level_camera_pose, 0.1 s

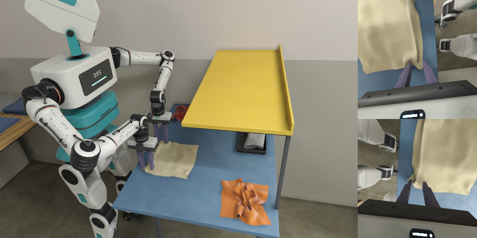R -221 815 925, 0 100 3, 96 0 -28, 36. L -163 815 1133, -1 100 -3, -96 0 27, 36. Base. Camera 841, -4 52 85, 100 9 0
R445704481500600503596500472036 L459704533499600497404500527036 B500500500

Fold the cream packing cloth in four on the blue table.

R445699481501600502596500472036 L460700533499600498404500527036
